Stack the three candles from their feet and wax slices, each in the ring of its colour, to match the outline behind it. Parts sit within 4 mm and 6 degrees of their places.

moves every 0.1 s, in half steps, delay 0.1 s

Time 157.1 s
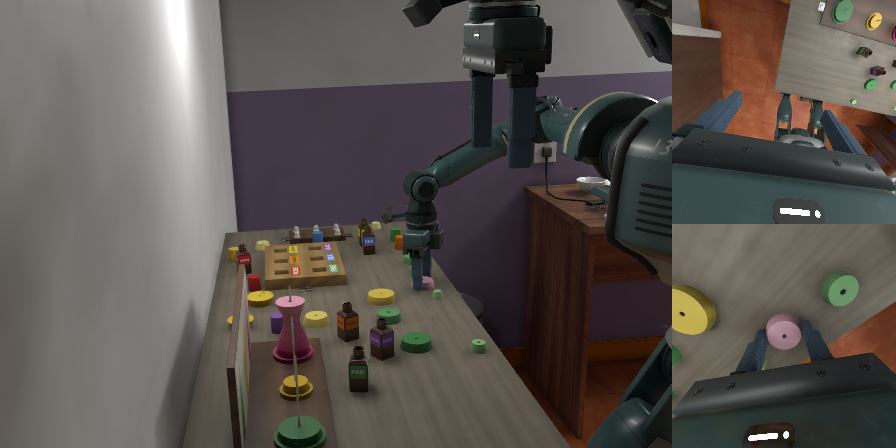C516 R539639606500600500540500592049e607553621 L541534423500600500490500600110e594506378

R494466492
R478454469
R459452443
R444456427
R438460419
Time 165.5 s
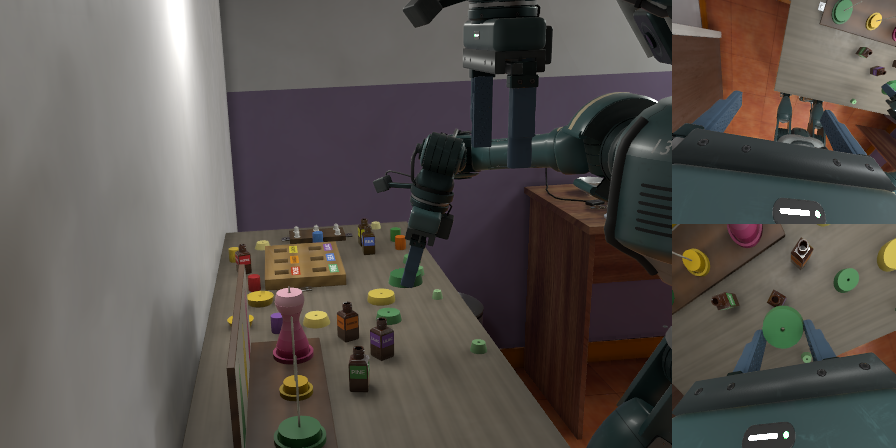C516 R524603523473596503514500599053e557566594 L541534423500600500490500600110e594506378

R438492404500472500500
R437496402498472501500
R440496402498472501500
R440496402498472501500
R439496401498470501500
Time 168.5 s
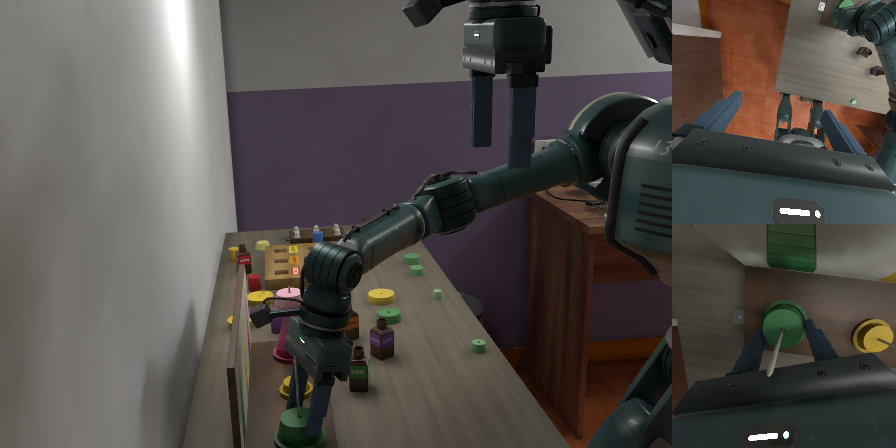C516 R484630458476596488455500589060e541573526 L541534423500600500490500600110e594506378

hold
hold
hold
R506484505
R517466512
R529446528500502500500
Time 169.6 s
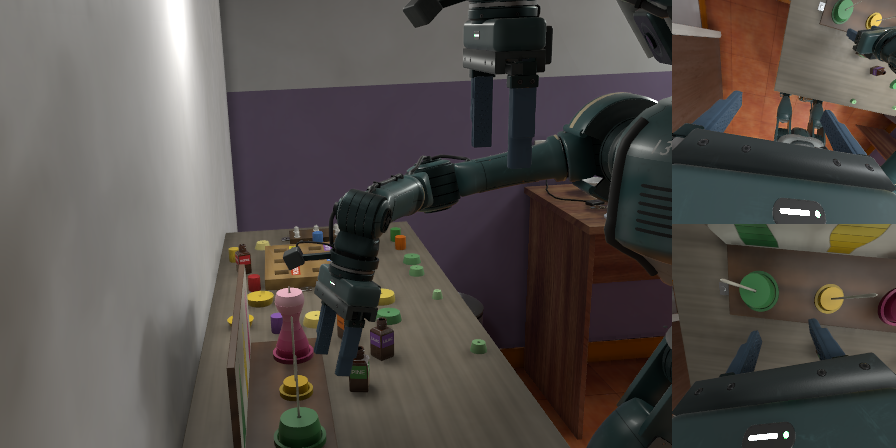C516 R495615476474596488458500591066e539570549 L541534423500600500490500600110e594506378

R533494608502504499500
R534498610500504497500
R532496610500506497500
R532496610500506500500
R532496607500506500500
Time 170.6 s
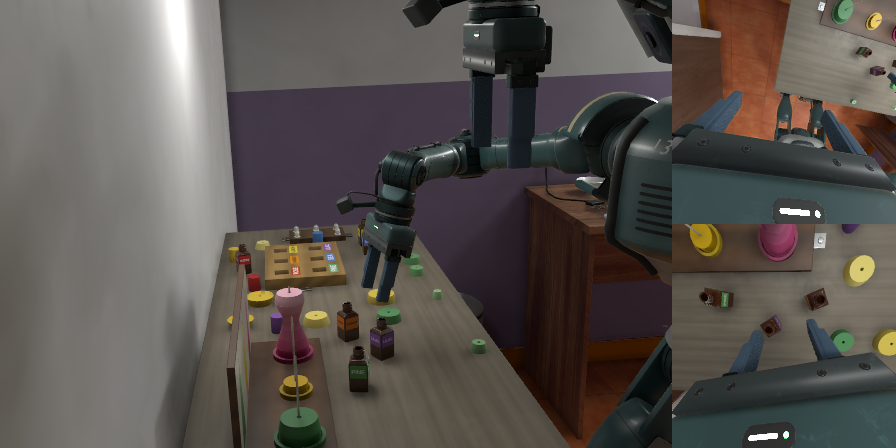C516 R512613533474596491467500594061e564567601 L541534423500600500490500600110e594506378

R531520605500506500500
R530534601
R526548589502504499500
R523558576502504499500
R514554547
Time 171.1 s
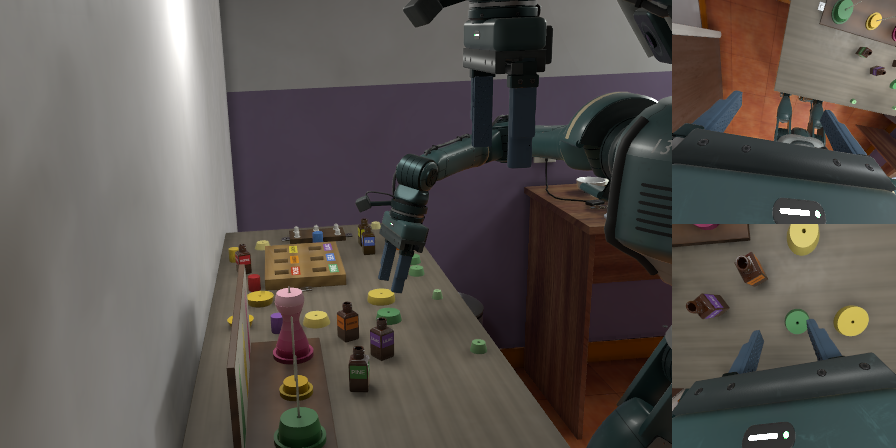C516 R520621559474596492471500596061e587562616 L541534423500600500490500600110e594506378

R506542524500502500500
R501524507
R501510502
hold
hold
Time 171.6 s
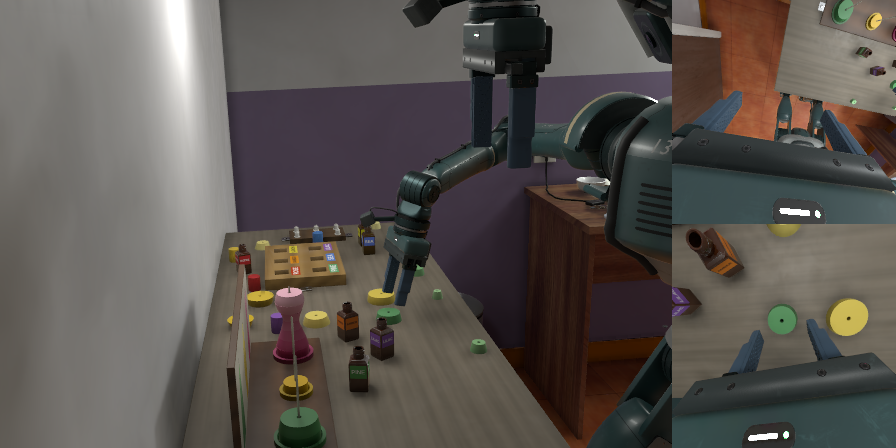C516 R521629564474596492472500596061e592562617 L541534423500600500490500600110e594506378

R495516496500500500497
R489532493
R492542493
R498538497500500500497
R500526500
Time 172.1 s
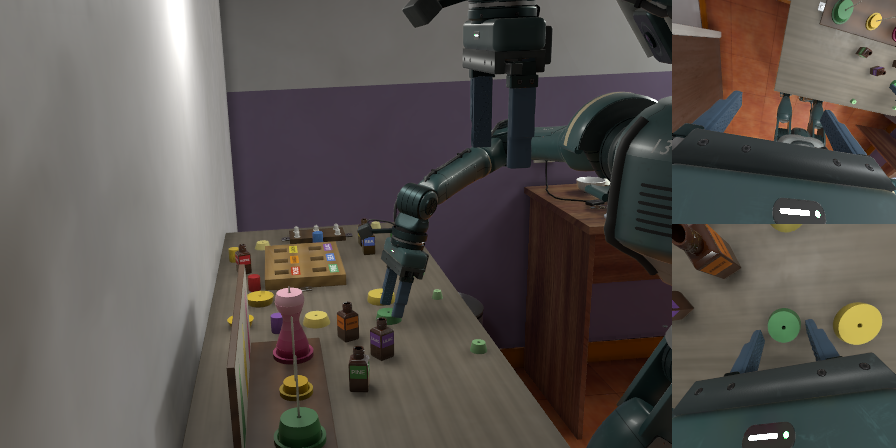C516 R520636563474596492472500596055e589564616 L541534423500600500490500600110e594506378

R500512500501500502497
hold
hold
hold
R500500500500500500497
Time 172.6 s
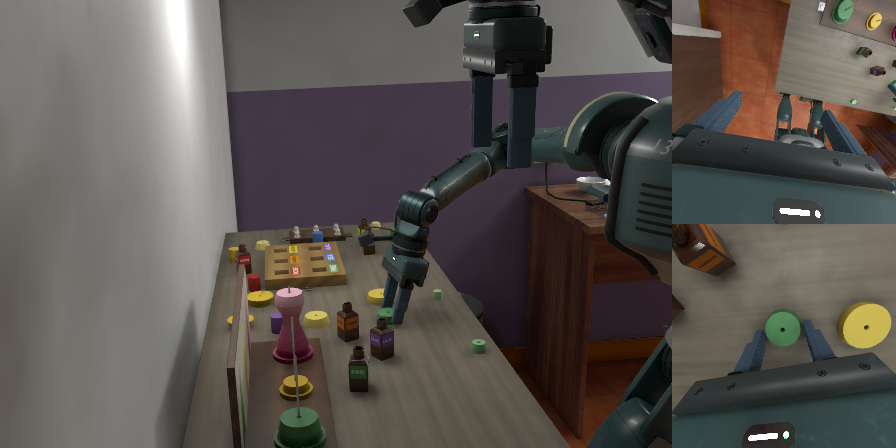C516 R520638563473596492472500596052e589565616 L541534423500600500490500600110e594506378

R500500500500500500496
R500500500500500500497
hold
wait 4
R500482500
R499460498
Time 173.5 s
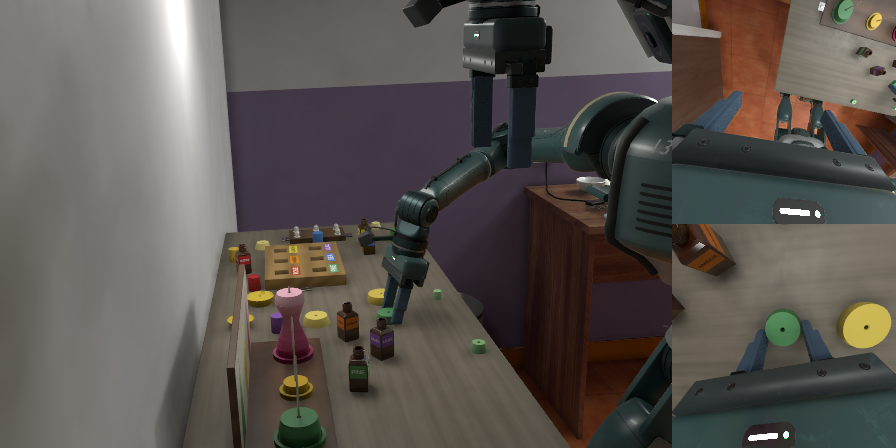C516 R520638563474596492472500596048e589565616 L541534423500600500490500600110e594506378

R495430491
R493414478
R482420451e462490487
R474438424e435506472
R468458406e415514455
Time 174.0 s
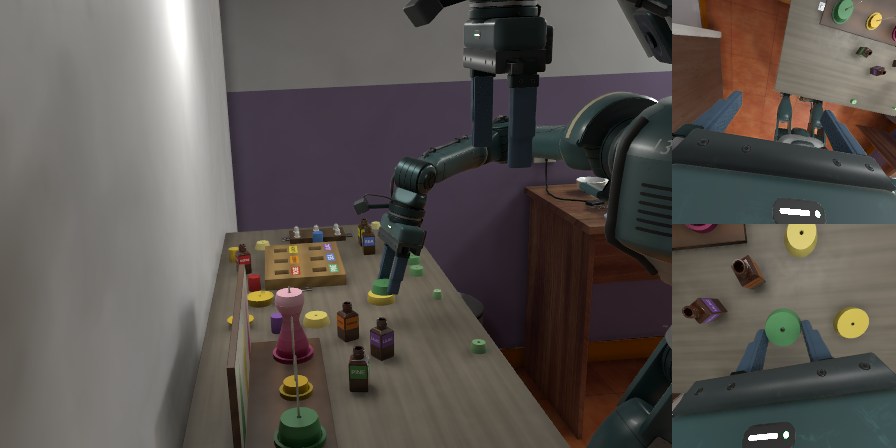C516 R517619556473596493472499596048e586562615 L541534423500600500490500600110e594506378

R466474397499500498500e412522444
R465478396e410520433
R465480396e415514426
R464478394e419506421
R465478396
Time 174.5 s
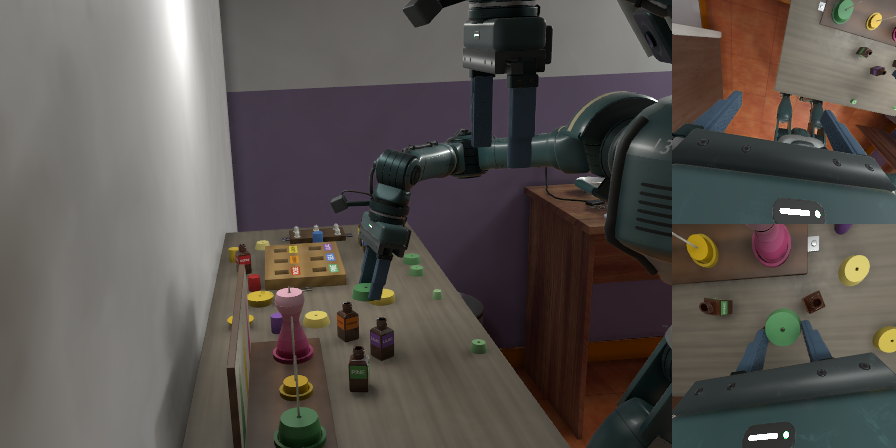C516 R508612528474596492472500596048e563567600 L541534423500600500490500600110e594506378

R465478396
R464478394
R464478394
R465478396
R465478396
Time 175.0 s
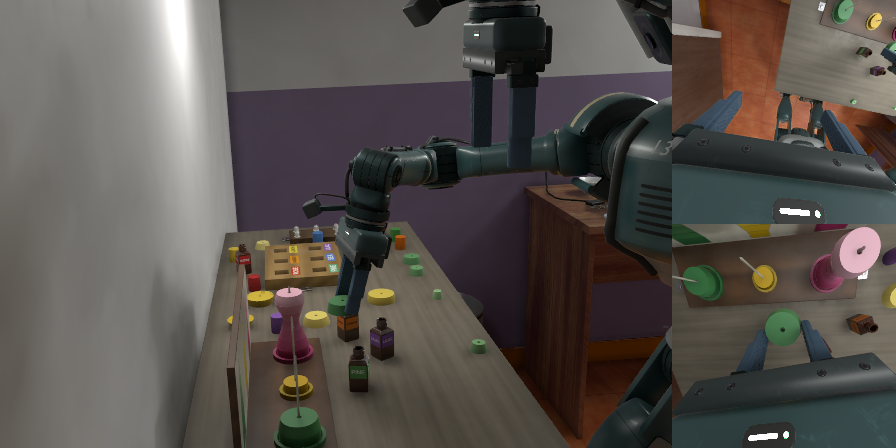C516 R498606500474596492472500596048e545566575 L541534423500600500490500600110e594506378

R465478396
R465478396
R465480396
R465484398
R467490404
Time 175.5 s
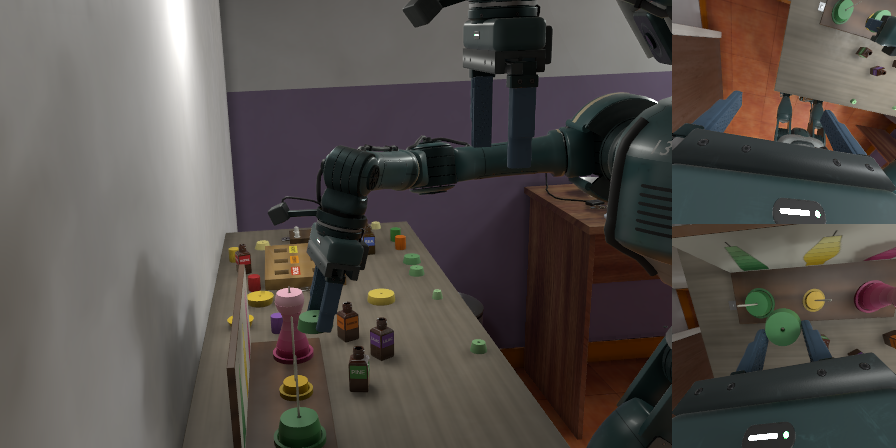C516 R489600472474596492472500596048e537562546 L541534423500600500490500600110e594506378

R474498424
R482502451
R490502477
R495500494
hold
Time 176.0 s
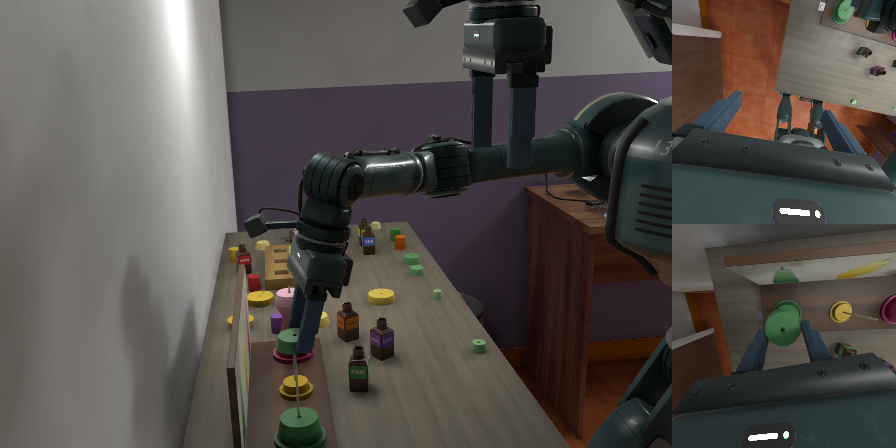C516 R484600458474596492472500596048e540558524 L541534423500600500490500600110e594506378

hold
R500512500
R500526500
R500538503
R498542501
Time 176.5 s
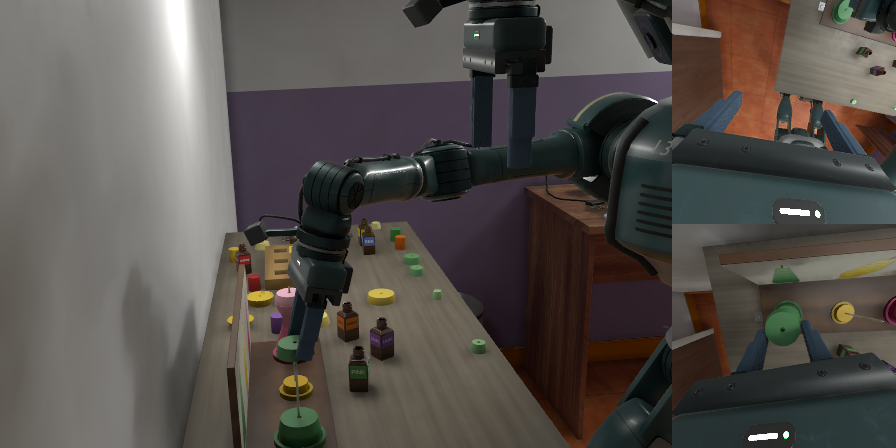C516 R484603458474596492472500596048e540559524 L541534423500600500490500600110e594506378

R500556500e501522502
R500570500
R501574502
R501568502
R500548500
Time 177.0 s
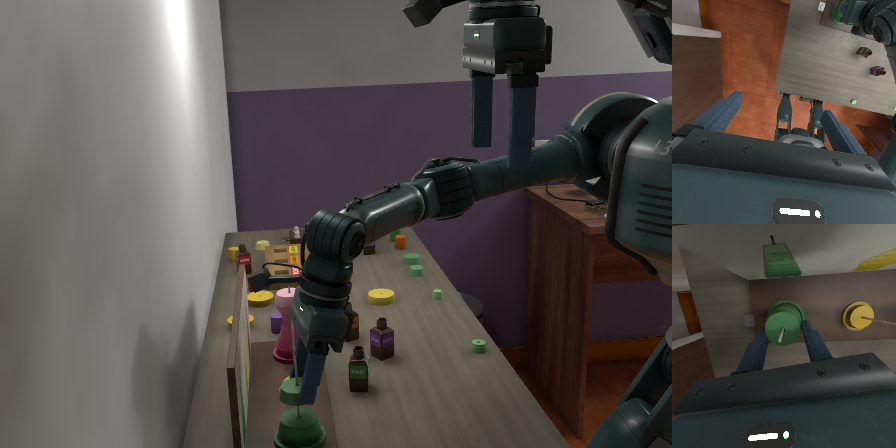C516 R484620458474596492472500596048e540567525 L541534423500600500490500600110e594506378

R500532500
R500516500
R500508500500500500511
hold
hold
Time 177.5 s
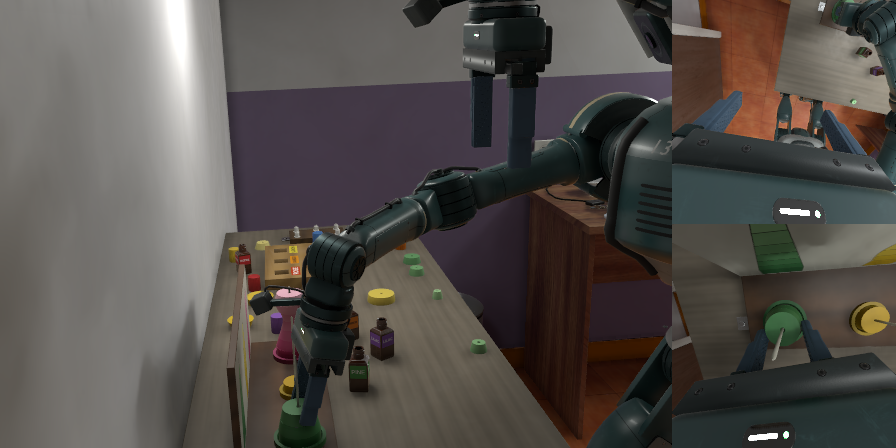C516 R484626458474596492472500596052e541571524 L541534423500600500490500600110e594506378

hold
hold
hold
R508484501
R518466507
R530448522500502500500
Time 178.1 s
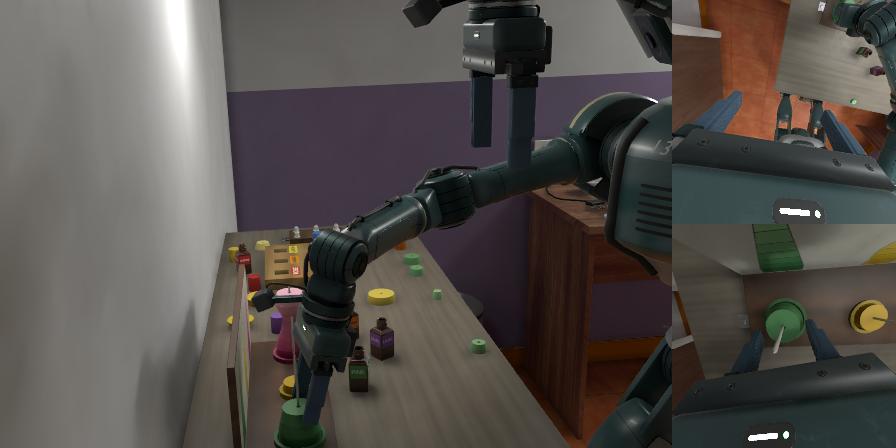C516 R485624458474596492472500596059e541570525 L541534423500600500490500600110e594506378

R540440542500506500500
R541452569500510500500
R535476592502514499500e494494600
R531496605502516499500
R529504609502518499495
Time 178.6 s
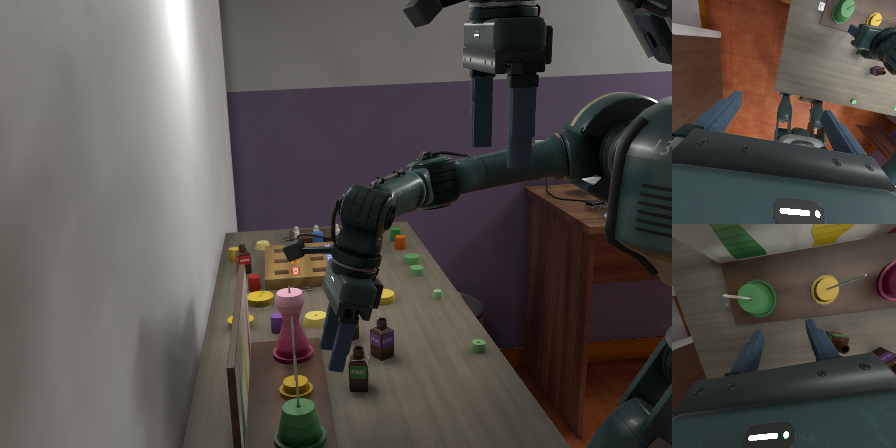C516 R495613474472596494480500598059e538568545 L541534423500600500490500600110e594506378

R528508612502518499500
R527508610502518499500
R527508610500518497500
R527508610500518497500
R527508610502518499500
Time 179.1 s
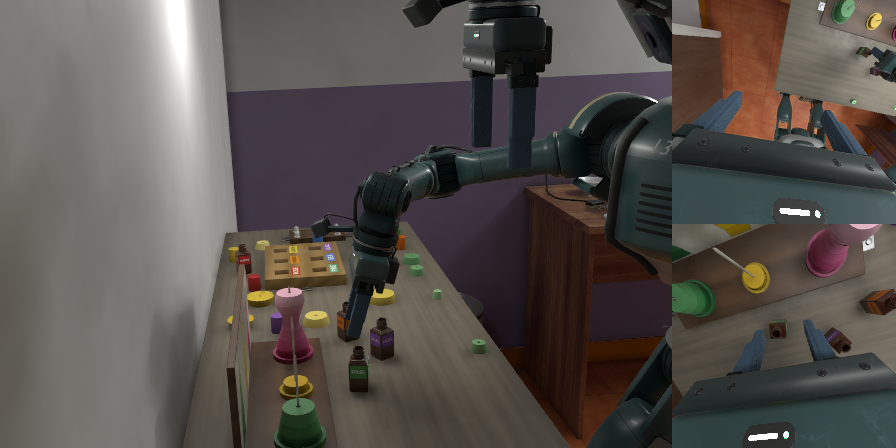C516 R502615503472596498496500600054e544570572 L541534423500600500490500600110e594506378

R529508609502518499500
R529506609500518500500
R528506608500516500500
R528508608502516499500
R528508608502518499500
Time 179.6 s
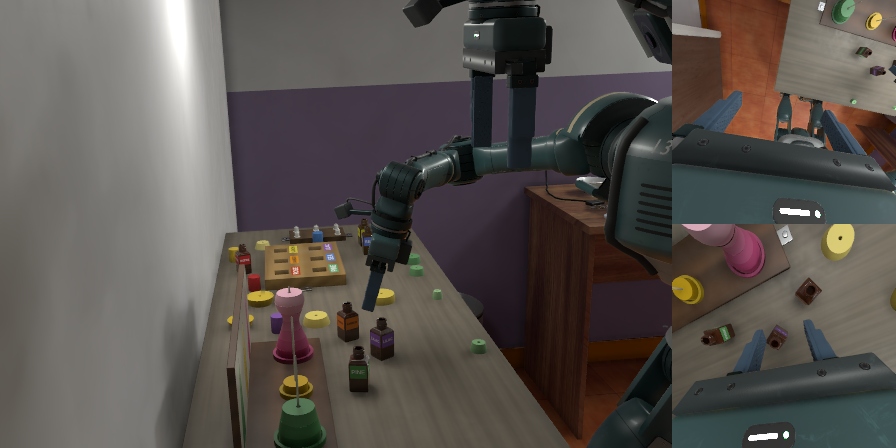C516 R509617533472596503512500599054e559569595 L541534423500600500490500600110e594506378

R526506609500518500500
R526506606500518500500
R528506608500518500500
R528506608500516500500
R528504608500516500500
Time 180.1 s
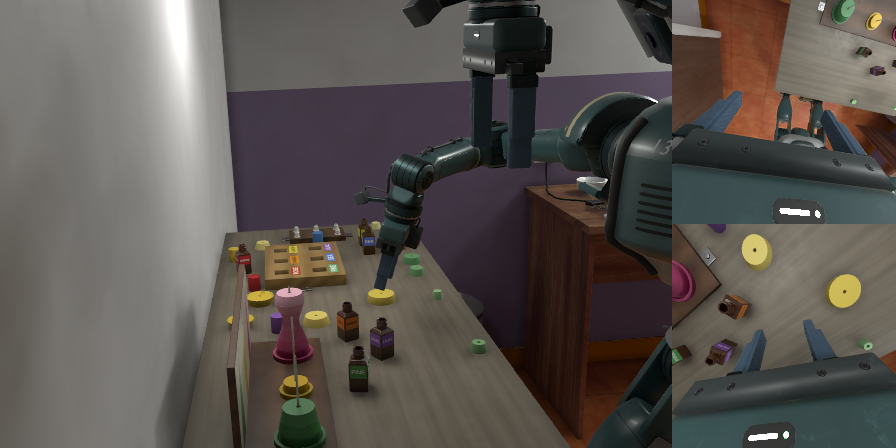C516 R517619562473596507528501596054e580564612 L541534423500600500490500600110e594506378

R527506610502518499500
R528506608502518499500
R528506608500518500500
R528506608500518500500
R529506609500518500500
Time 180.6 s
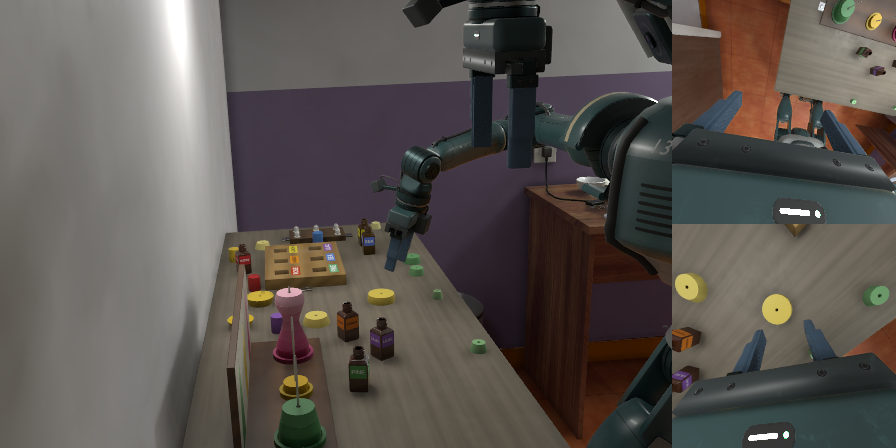C516 R524620591475596511543500590054e601556620 L541534423500600500490500600110e594506378

R529506609500518500500
R528506608500518500500e551482504
R528506608500516500500
R526504606500516500500
R529506606502518499500
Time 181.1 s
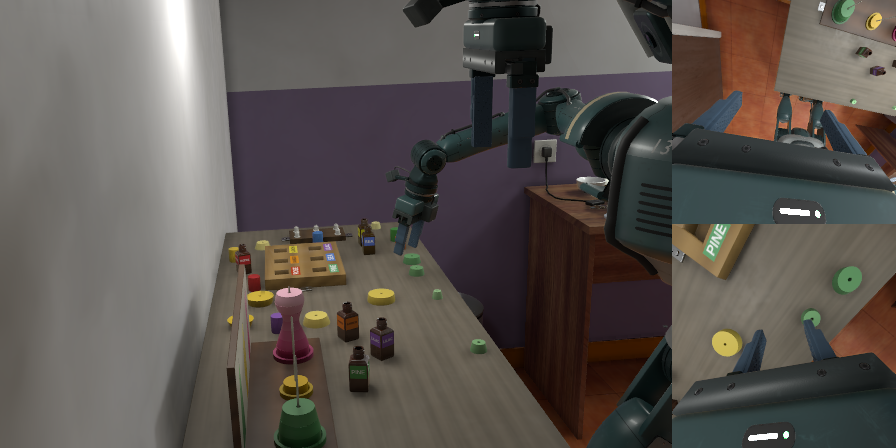C516 R532622620477596515557501582054e616549621 L541534423500600500490500600110e594506378

R528506608503518500500
R525512602501516502500
R523520588500514500500
R515528559500510500500
R506530528
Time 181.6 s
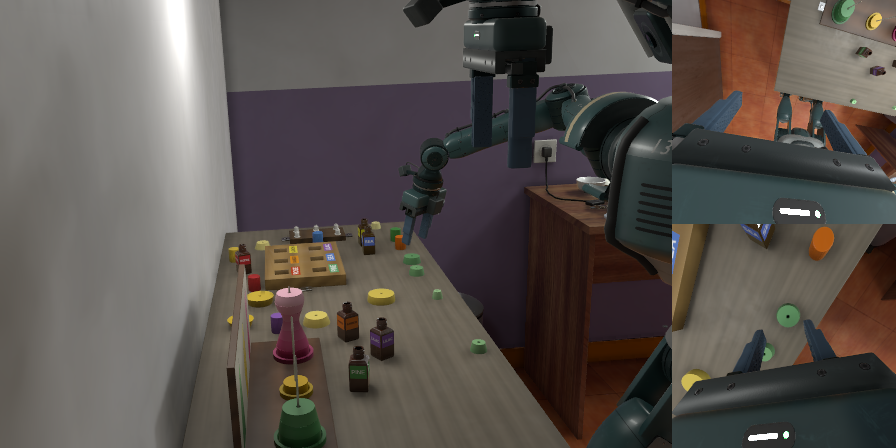C516 R539626646480596518568500573054e619547621 L541534423500600500490500600110e594506378

R502520509
hold
hold
hold
hold
R496516498500502500497
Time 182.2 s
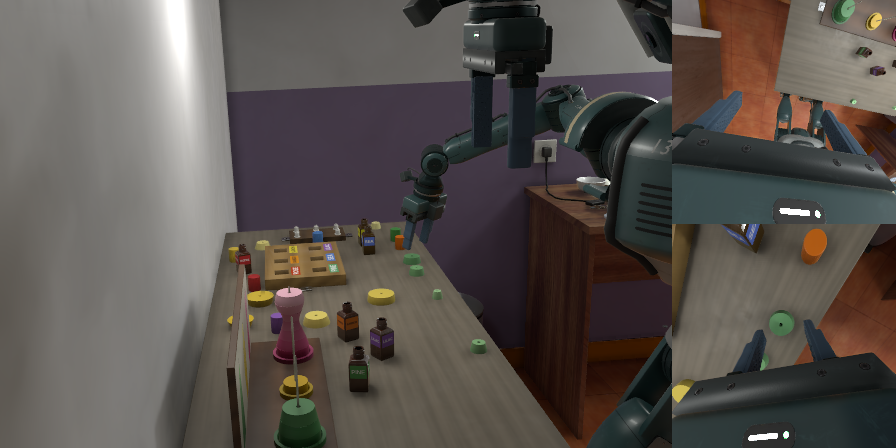C516 R539629648480596519569500573054e618548621 L541534423500600500490500600110e594506378

R491534495500502500496
R494544495500500500497
R499540498
R500526500
R499512498
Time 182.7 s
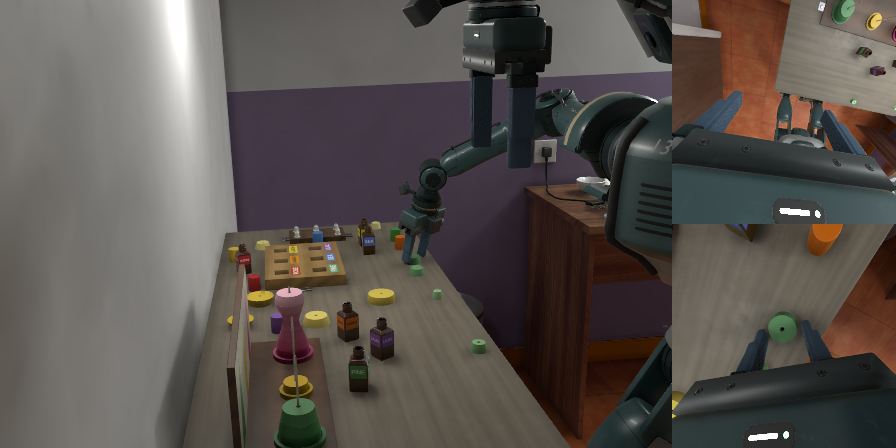C516 R538638647480596519569500572048e614550621 L541534423500600500490500600110e594506378

R500504500
hold
R500500500500500500497
R500500500500500500496
R500500500500500500497
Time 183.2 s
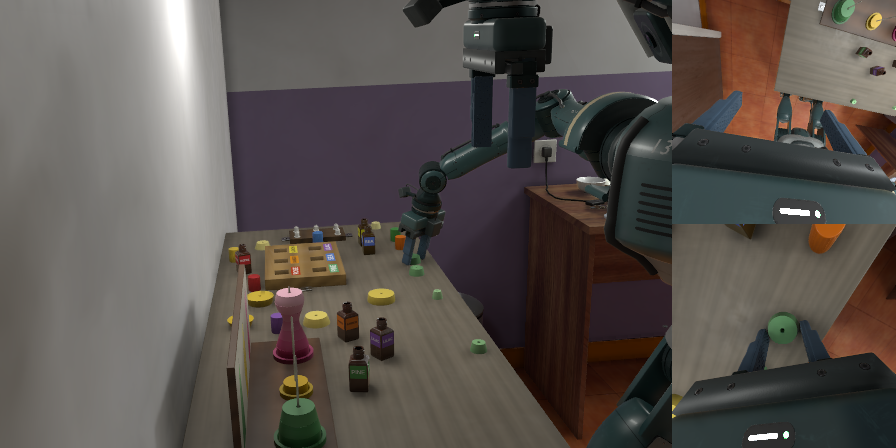C516 R538639647480596519569500572044e614550621 L541534423500600500490500600110e594506378

hold
R500498500500500500497
hold
hold
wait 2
R499484498
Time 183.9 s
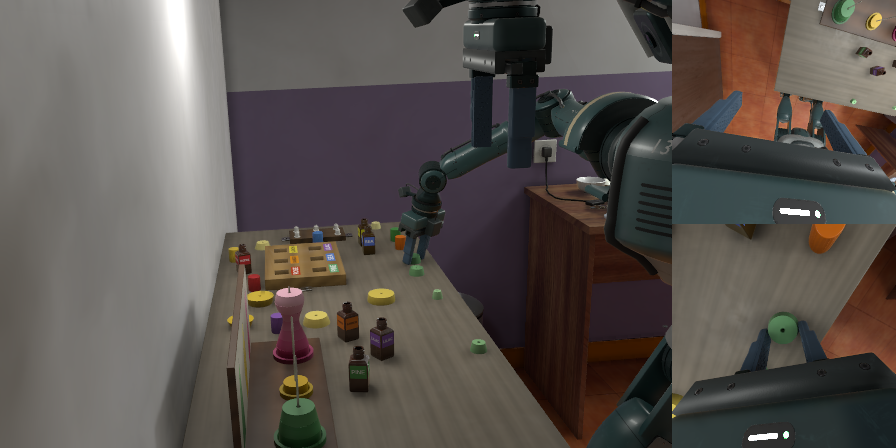C516 R538639647480596519569500572040e614550621 L541534423500600500490500600110e594506378

R497470490500498500500
R489462463500494500500
R479464430500488500500
R471468406500484500500e503504500
R469476395502482499500e493510501
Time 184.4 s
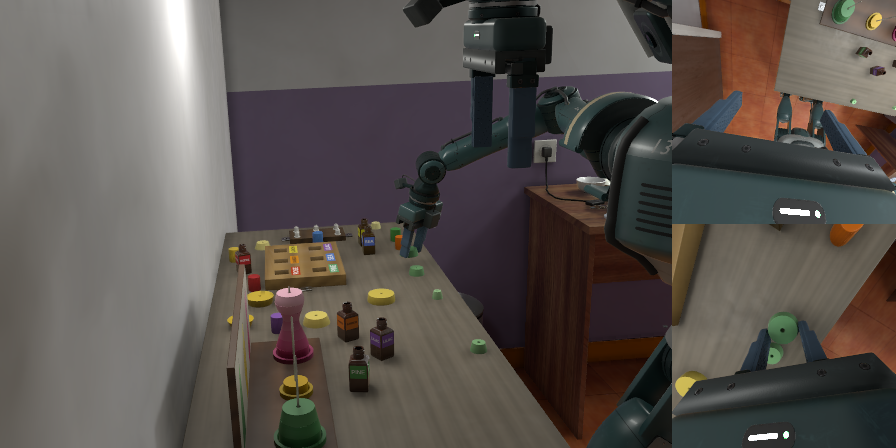C516 R535631637479596518564500576040e616548621 L541534423500600500490500600110e594506378

R468480390500482500500e480512500
R470482392499482498500e473514501
R468482390499482498500
R468482390500482500500
R468482390500482500500
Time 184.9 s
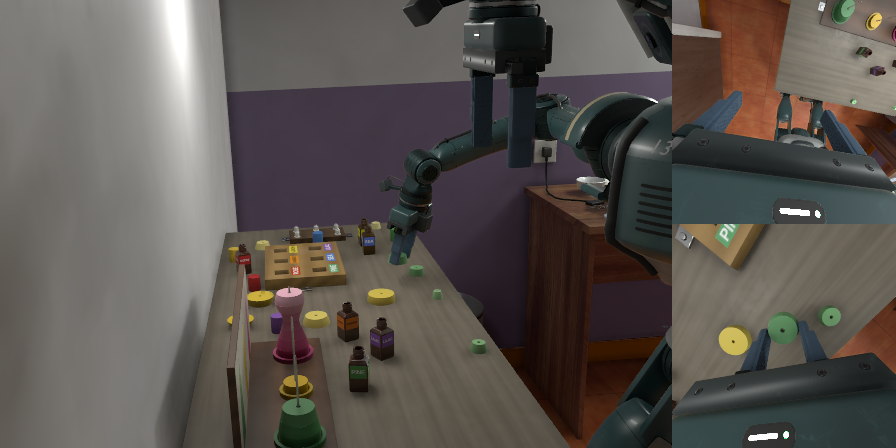C516 R526625607476596514551500586040e610552621 L541534423500600500490500600110e594506378

R468480390500482500500
R468480390499482498500
R468482390497482500500
R470482392498482501500
R468480390500482500500e417522468
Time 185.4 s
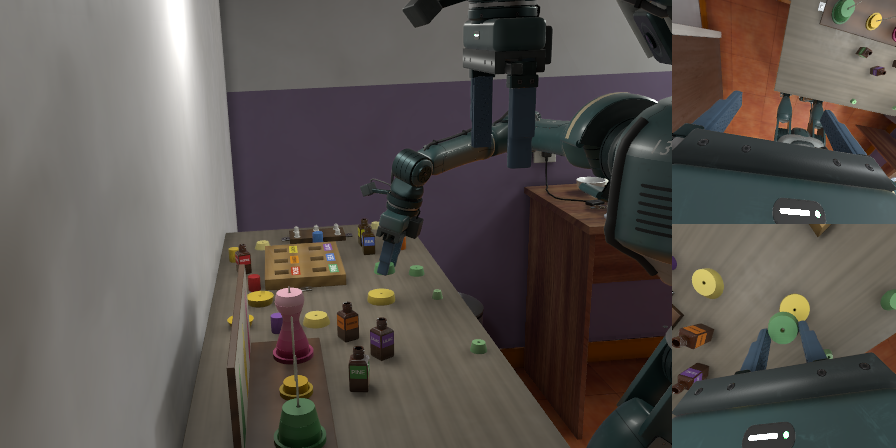C516 R518620578474596510536500593040e594559618 L541534423500600500490500600110e594506378

R467480392500482500500
R468480390500482500500
R470482392500482500500
R470482392500482500500
R468480390497482500500
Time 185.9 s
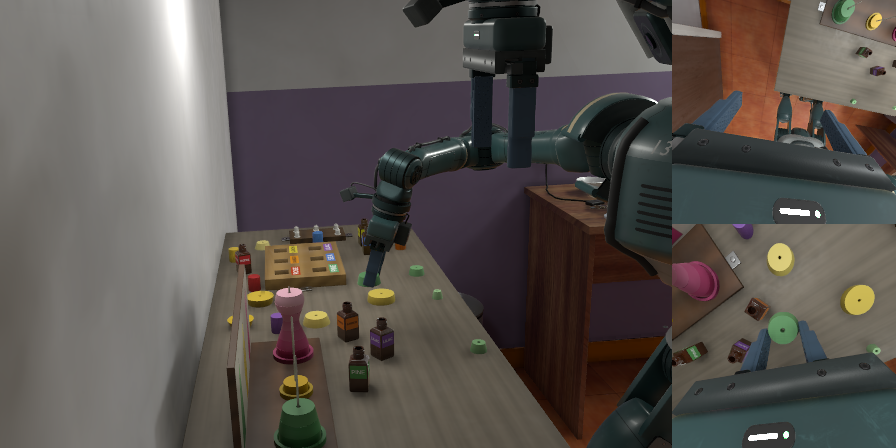C516 R509614549473596506520500598040e572564608 L541534423500600500490500600110e594506378

R468480390497482500500
R468480390500482500500
R470480392500482500500e435494419
R470480389498482501500e440490412
R468480390498482501500e447490412
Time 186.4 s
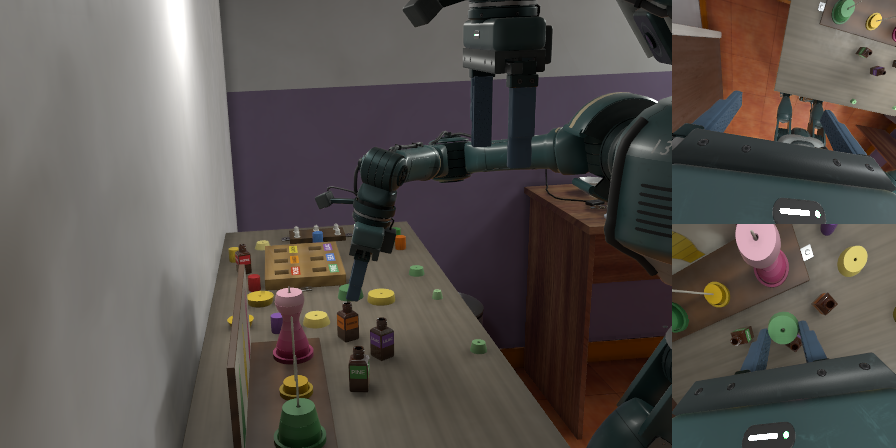C516 R501609520473596501504500600040e552566588 L541533423500600500490500600110e594506378

R468482390500482500500
R468480390500482500500
R470478392498482501500
R470480392498482501500
R470480392498482501500
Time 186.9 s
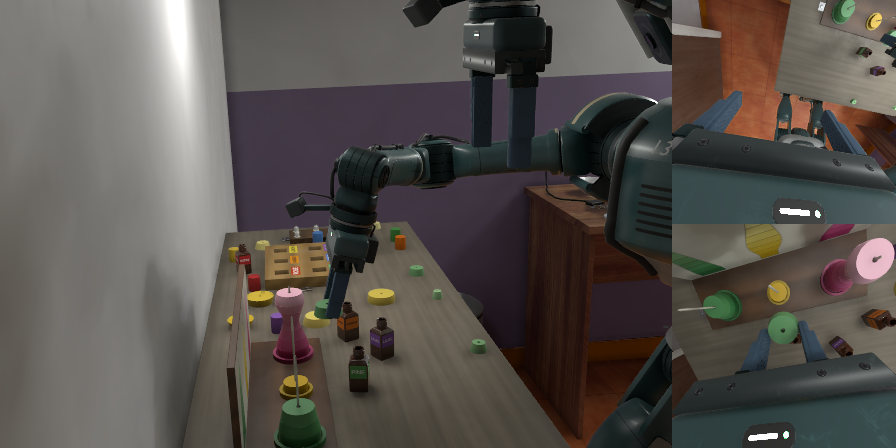C516 R493603490473596497487500599040e540563563 L541534423500600500490500600110e594506378

R471482391498482501500
R470486392498484501500
R471492401498488501500
R477496422500492503500
R484500449500496503500
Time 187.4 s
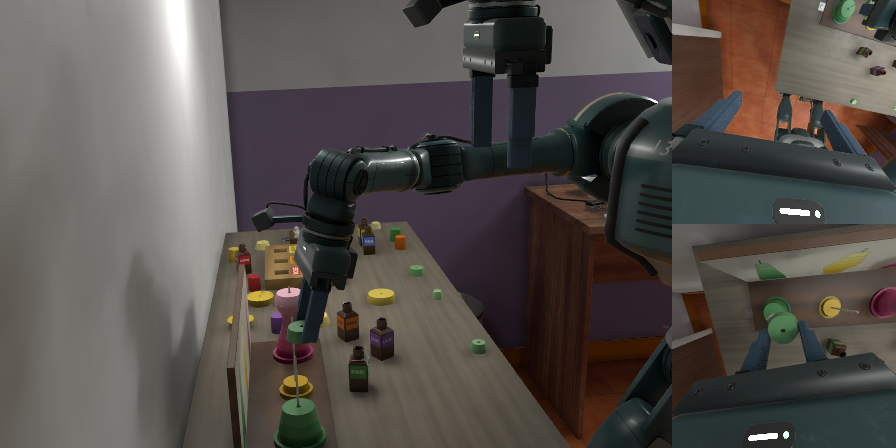C516 R485600462474596493473500596040e538559533 L541534423500600500490500600110e594506378

R492502476498498501500
hold
R498500501
R498500501
hold
R500502500
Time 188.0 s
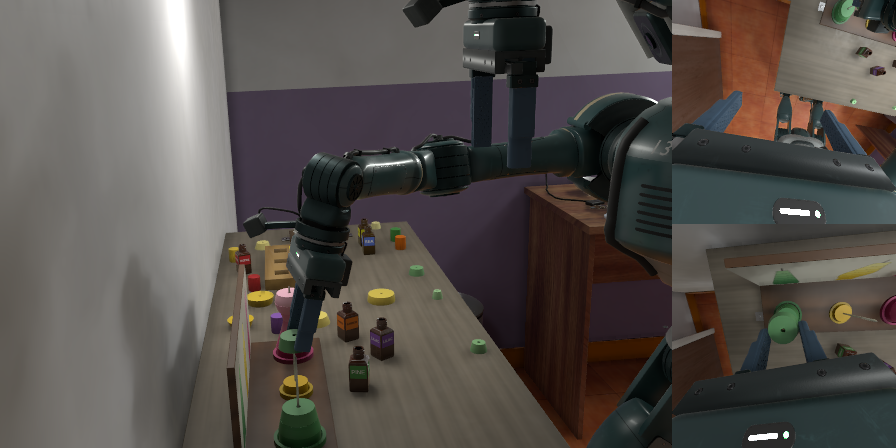C516 R484600458474596492472500596040e540557525 L541534423500600500490500600110e594506378

R500514500
R500528500
R500544500
R500556500
R498568501e503530500
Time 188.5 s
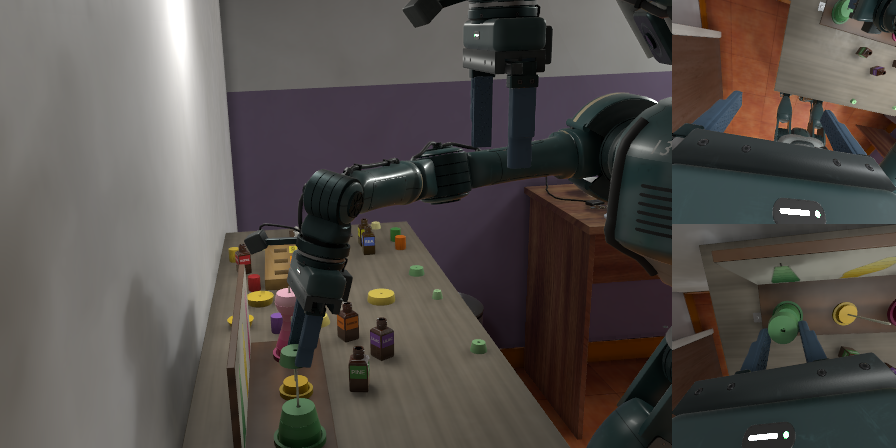C516 R484607458474596492472500596040e540560525 L541534423500600500490500600110e594506378

R498574501e503530498
R500560500
R502540499
R500520500
R501510502500500500512
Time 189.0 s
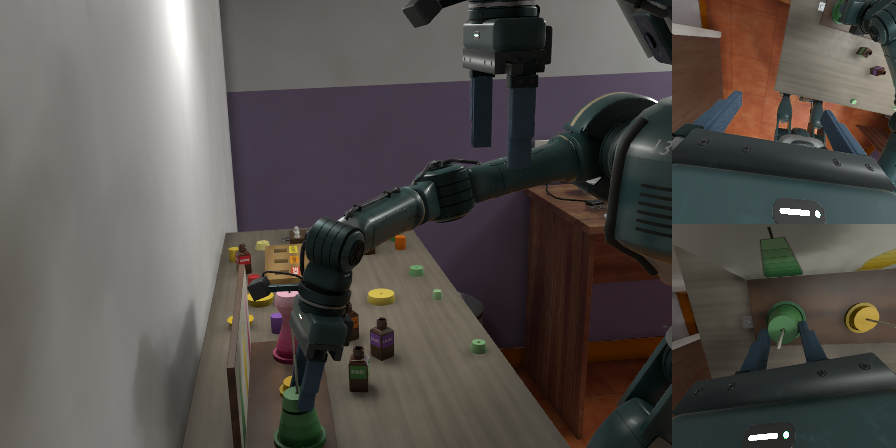C516 R484622458474596492472500596040e541568524 L541534423500600500490500600110e594506378

hold
R500500500
hold
hold
hold
R510484503
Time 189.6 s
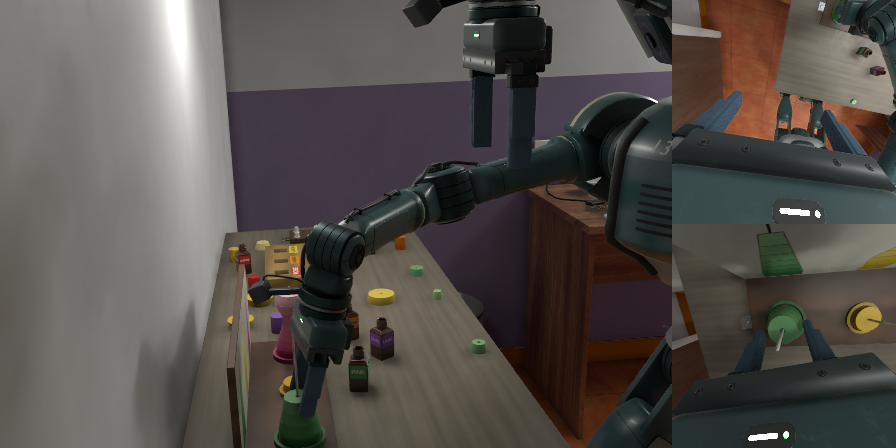C516 R484622458474596492472500596052e541568524 L541534423500600500490500600110e594506378

R519466508
R531446524501502502500
R541440544502506499500
R542456571502510499500
R539480593500514500500
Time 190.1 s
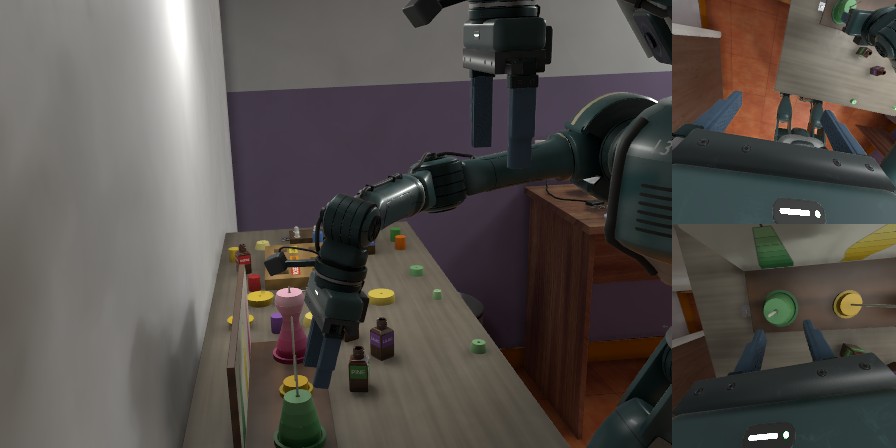C516 R490612463473596493474500596052e538565534 L541534423500600500490500600110e594506378

R536500606500516500500
R533510611500516497495e513506611
R533512611500516497500
R533512611502516499500
R533512611502516499500
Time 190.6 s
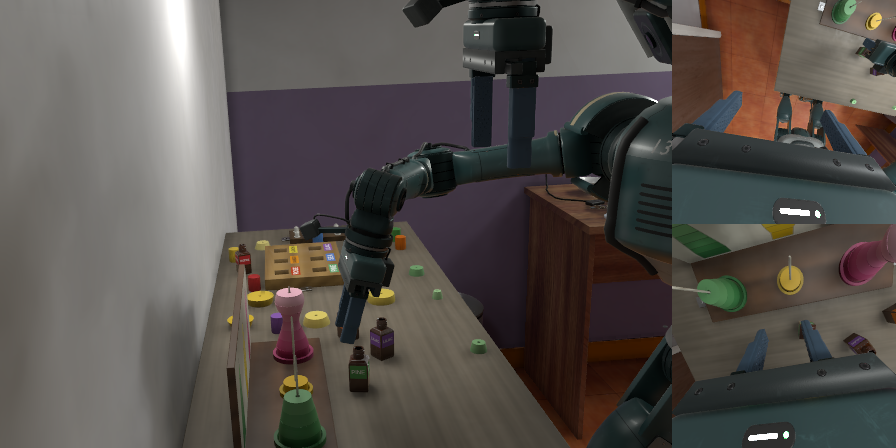C516 R499611490472596496487500599047e540567563 L541534423500600500490500600110e594506378

R531512612502518499500
R532510610502518499500
R532512610502516499500
R532510610500516500500
R533510611499518498500
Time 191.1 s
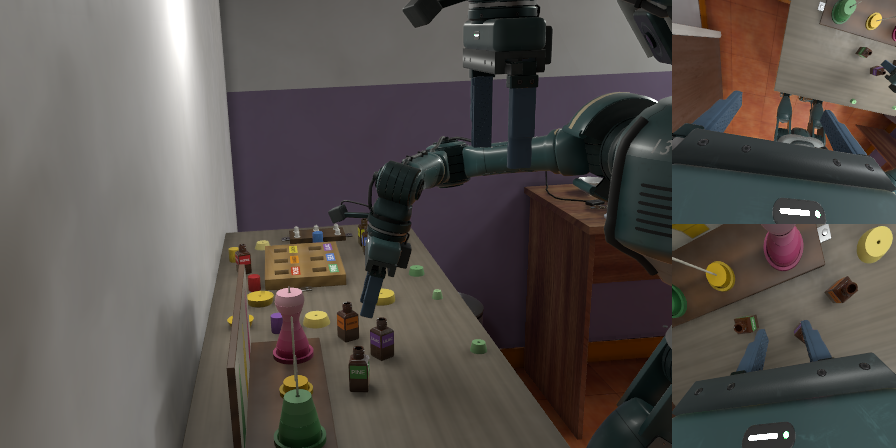C516 R508614519472596501502500600047e553568588 L541534423500600500490500600110e594506378

R532510610500516497500
R532510607502516499500
R533510608500516500500
R533510608500516500500
R532510610502516499500
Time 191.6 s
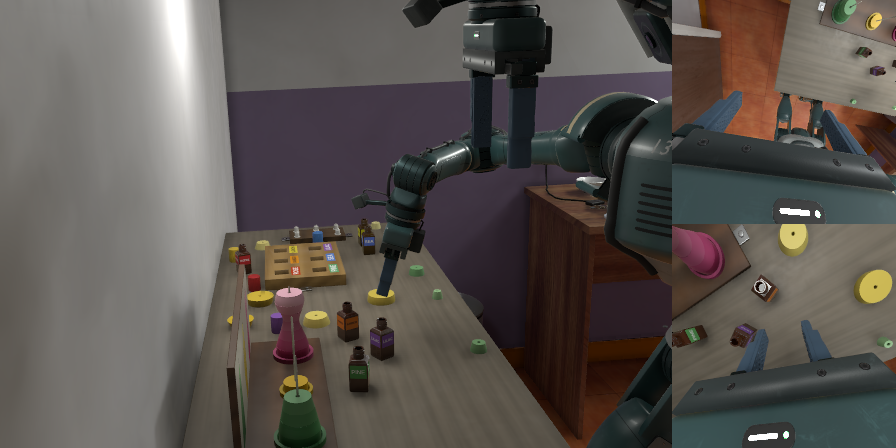C516 R517617548473596504517501598047e574565609 L541534423500600500490500600110e594506378

R532510610502518499500
R530510608500518500500
R530510608500516500500
R532510610500516500500
R533510608500516500500
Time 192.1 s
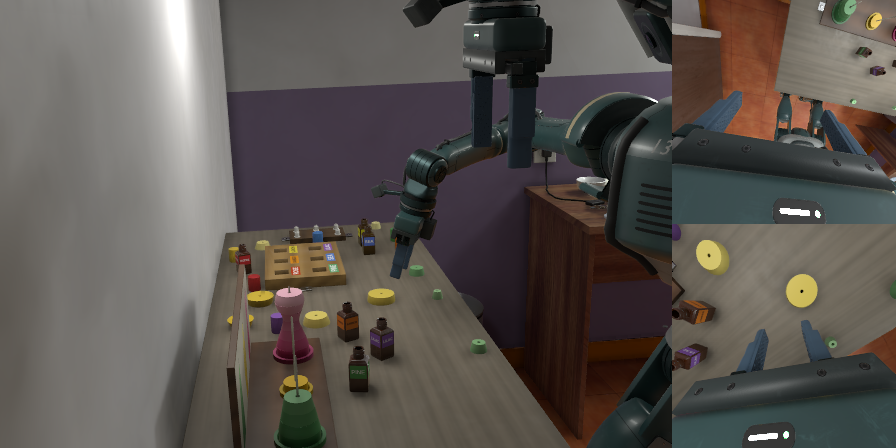C516 R525620578474596509532500595047e598557619 L541534423500600500490500600110e594506378

R533508608500516500500
R533508608500516500500e562476502
R532510610501518502500
R530512608501518502500
R531516602502516499500
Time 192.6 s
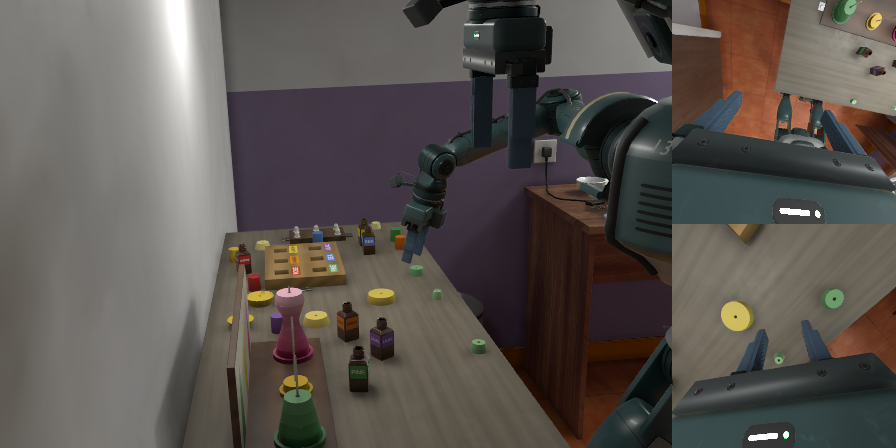C516 R534622607475596512546501589047e617549621 L541534423500600500490500600110e594506378

R528522592502514499500
R519528561500508500500
R510532530500504500500
R502520509
hold
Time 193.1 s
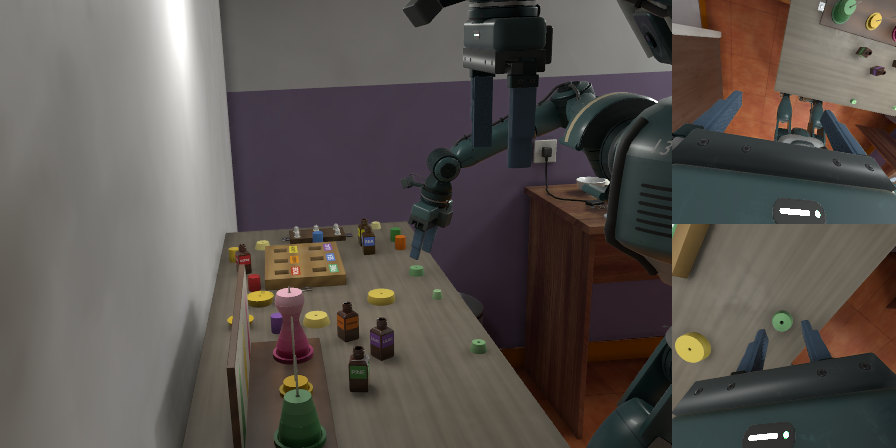C516 R540629627477596515555500583047e622546620 L541534423500600500490500600110e594506378

hold
R500500500
R499502498500500500497
R495516496
R489530493500500500497
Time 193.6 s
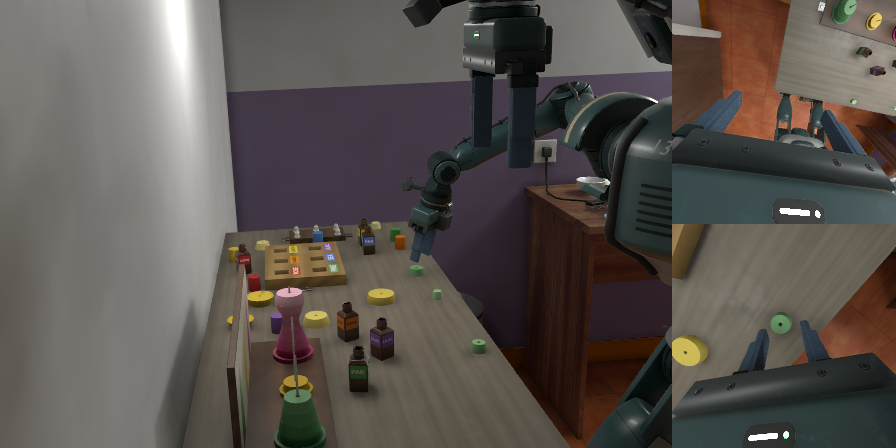C516 R540630627477596515555500583044e622546620 L541534423500600500490500600110e594506378

R492540496
R496538498
R498524501
R500512500
hold
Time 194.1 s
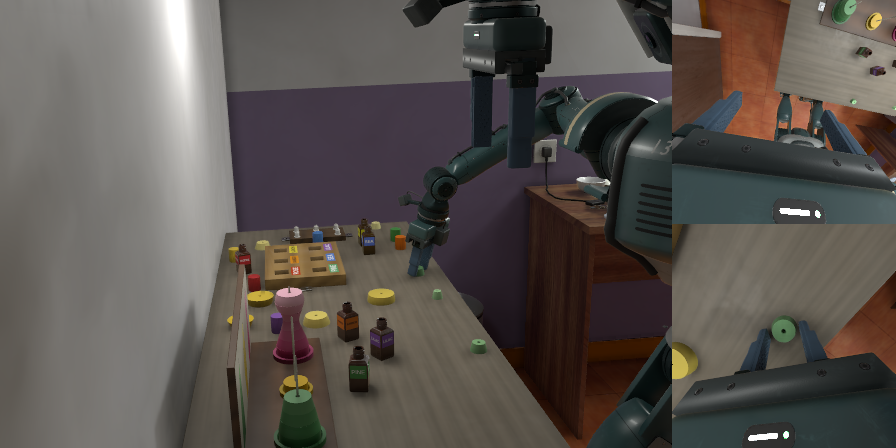C516 R538638626477596515555500583041e617548621 L541534423500600500490500600110e594506378

R500500500500500500497
hold
hold
R500500500500500500497
hold
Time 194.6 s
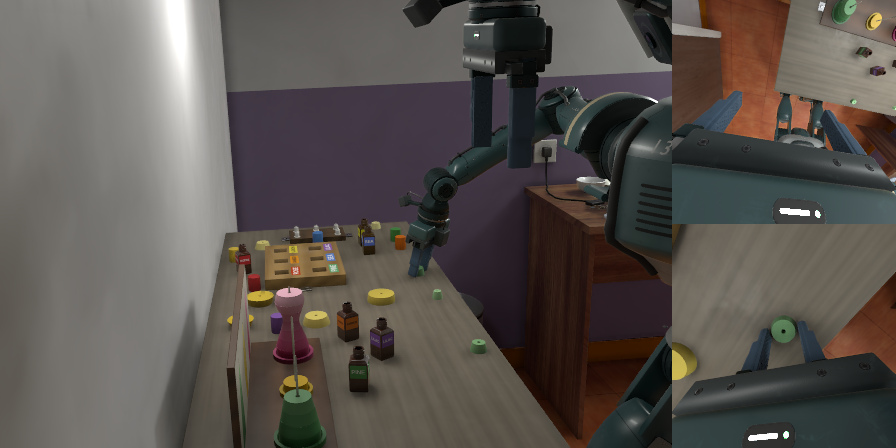C516 R538639626477596515555500583035e617549621 L541534423500600500490500600110e594506378

R500500500500500500497
hold
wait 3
R500484497
R497470490500498500500
R489462466500494500500
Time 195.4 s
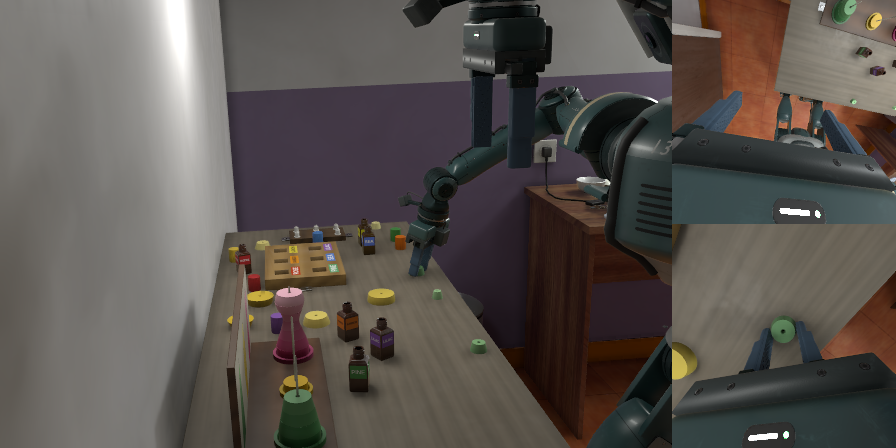C516 R538638626477596515555500583034e617548621 L541534423500600500490500600110e594506378

R480462437500490500500
R471468414500486500500
R466474400500486500500
R465478396500484500500
R465480396500484500500
